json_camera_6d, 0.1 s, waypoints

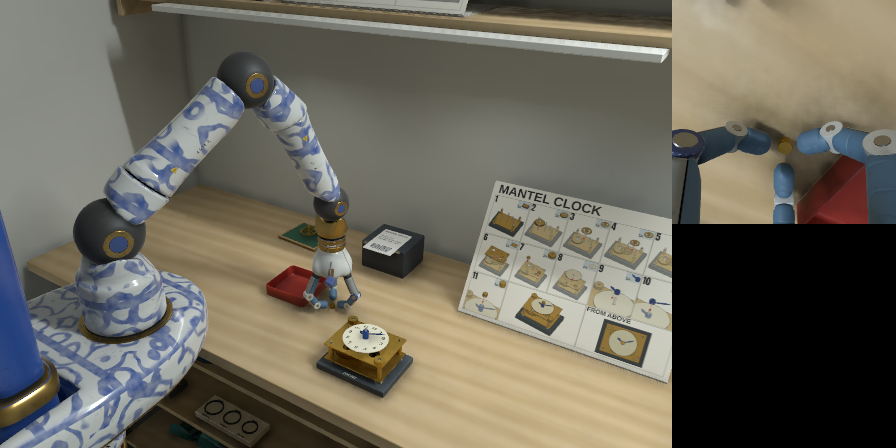R -8 181 1323, 1 89 45, -85 -23 48, 26, tips 0 -21 132, 18 11 133, -18 10 133. Base. Camera 766, 0 -89 -45
{"arm": {"position": [-0.008, 0.181, 1.323], "rotation": [-0.529, 0.384, -0.757, -0.848, -0.231, 0.476], "gripper": 0.026, "thumb": [0.000, -0.021, 0.132], "index": [0.018, 0.011, 0.133], "middle": [-0.018, 0.010, 0.133]}, "base": [0.000, 0.000, 0.000]}

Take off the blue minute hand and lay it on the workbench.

{"arm": {"position": [0.002, 0.164, 1.281], "rotation": [-0.599, 0.364, -0.714, -0.801, -0.262, 0.539], "gripper": 0.026, "thumb": [0.000, -0.021, 0.132], "index": [0.018, 0.010, 0.133], "middle": [-0.018, 0.011, 0.133]}, "base": [0.000, 0.000, 0.000]}
